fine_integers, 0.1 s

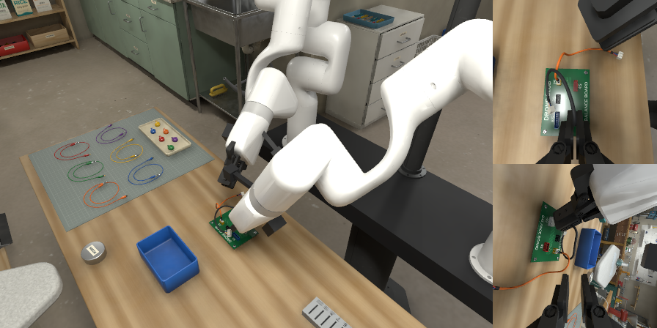R 481 -151 98, 78 33 -53, 49 20 85, 15. L 512 -52 46, 0 -49 -87, -100 -2 1, 3. Camera 812 365 626, -46 -62 -63, -79 62 -4
48126,-15125,9760,13062,19604,10935,1504,51210,-5212,4613,19565,-19061,5040,273

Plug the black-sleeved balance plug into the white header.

48134,-15124,9759,13059,19604,10932,1504,50882,-5099,3617,19593,-19036,4872,0
